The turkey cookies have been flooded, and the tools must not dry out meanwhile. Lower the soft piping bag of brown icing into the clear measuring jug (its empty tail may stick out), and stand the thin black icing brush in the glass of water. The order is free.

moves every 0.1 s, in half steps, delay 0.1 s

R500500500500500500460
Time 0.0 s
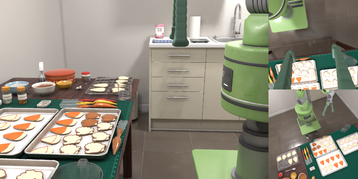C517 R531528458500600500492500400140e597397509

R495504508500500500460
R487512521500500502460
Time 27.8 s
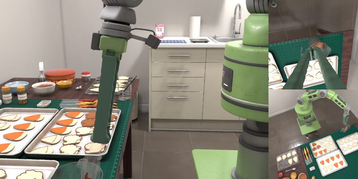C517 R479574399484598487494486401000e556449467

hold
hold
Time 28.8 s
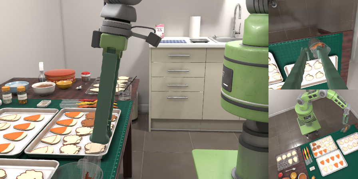C517 R479571399484598487494486401026e557446468

R517438507
R517430507
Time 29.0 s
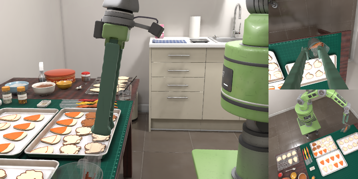C517 R481564399483598487494485401040e559441469

R515432507
R510448505
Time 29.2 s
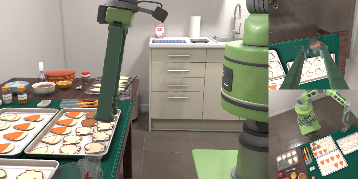C517 R483558400483598487494485401050e561439470

R508464503
R504484502
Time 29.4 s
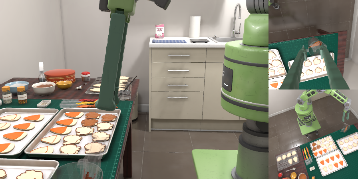C517 R484553401483598487494486401050e562435472

R500494500
hold
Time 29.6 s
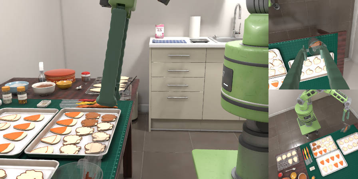C517 R484552401484598487494486401050e563434472

hold
hold
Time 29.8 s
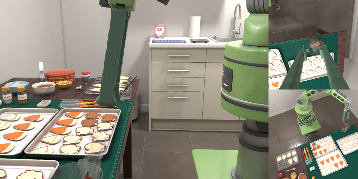C517 R484552401484598487494486401050e563434472

hold
hold
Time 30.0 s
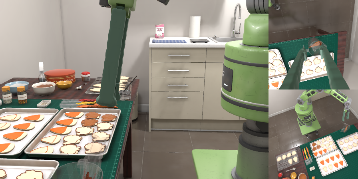C517 R484552401484598487494486401050e563434472

hold
hold
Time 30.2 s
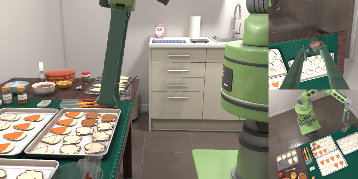C517 R484552401484598487494486401050e563434472

hold
hold
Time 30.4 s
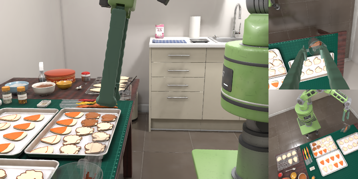C517 R484552401484598487494486401050e563434472

hold
hold
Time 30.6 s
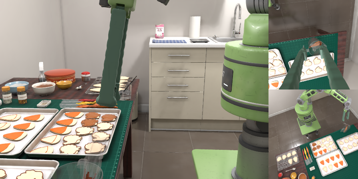C517 R484552401484598487494486401050e563434472

hold
hold
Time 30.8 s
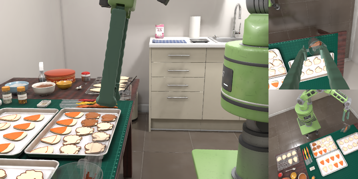C517 R484552401484598487494486401050e563434472

hold
hold
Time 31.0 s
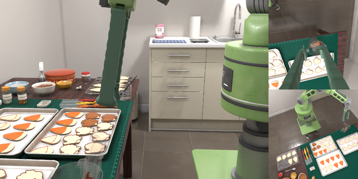C517 R484552401484598487494486401050e563434472

done
